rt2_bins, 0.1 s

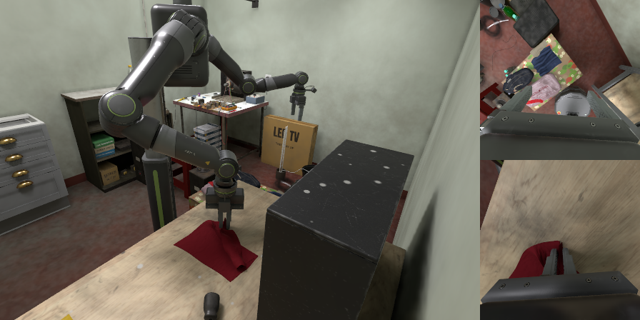R 174 -503 13, -2 0 -100, 99 -10 -2, 11. L 639 235 146, 0 0 -100, 0 -100 0, 110. Camera 132 -1117 534, 12 89 -44, 99 -12 3

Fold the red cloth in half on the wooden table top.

0 127 128 128 128 128 128 242 129 128 128 128 128 128 0
